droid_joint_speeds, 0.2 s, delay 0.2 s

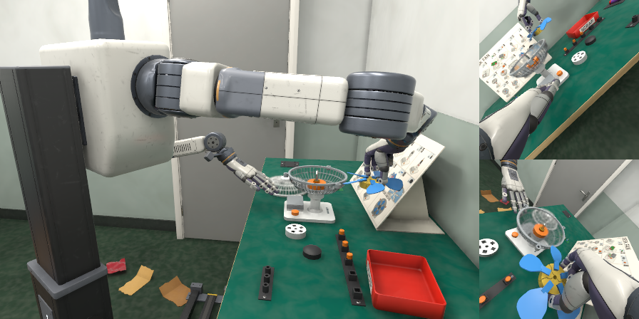R joints 80 76 -90 83 119 -54 -53, 543 -446 1041, 0 0 -100, 67 74 0, 34, tips 15 14 124, 14 80 125, 6 45 63, -10 43 56, -22 42 51. L joints 33 20 -54 99 49 -61 -15, 475 -43 907, 3 -8 -100, -37 93 -9, 29, tips 56 -104 74, 26 -141 100, 4 -153 102, -18 -145 97, -40 -122 85. Torso joints 810. Base. Camera -334 -716 1356, 72 63 -29, 65 -76 -1

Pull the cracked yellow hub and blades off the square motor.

[-0.56, -0.13, 0.03, -0.44, 0.50, 0.38, -0.55, 0.81, 0.000, 0.000, 0.000, 0.000, 0.000, 0.000, 0.000, 0.000, 0.000, 0.000, 0.000, 0.000, 0.000, 0.000, 0.000, 0.00, 0.00, 0.00, 0.00, 0.00, 0.00, 0.00, 0.70, 0.000, 0.000, 0.000, 0.000, 0.000, 0.000, 0.000, 0.000, 0.000, 0.000, 0.000, 0.000, 0.000, 0.000, 0.000, 0.000, 0.000, 0.000, 0.00]
